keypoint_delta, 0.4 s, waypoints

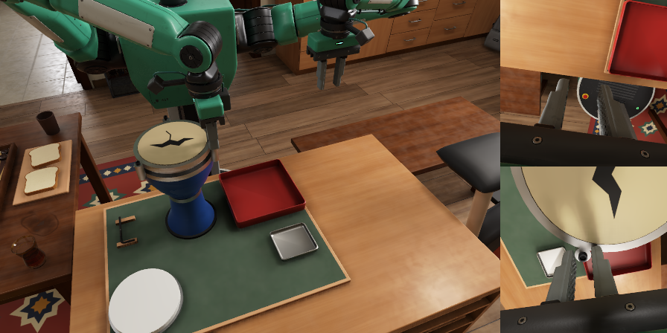R -99 457 584, 0 100 0, -27 0 96, 18. L 176 419 751, 0 100 0, -96 1 -30, 32. Base. Camera 753, -3 68 74, 100 4 0

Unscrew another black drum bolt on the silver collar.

R500500499495500517503499483 L500500500 B500500500
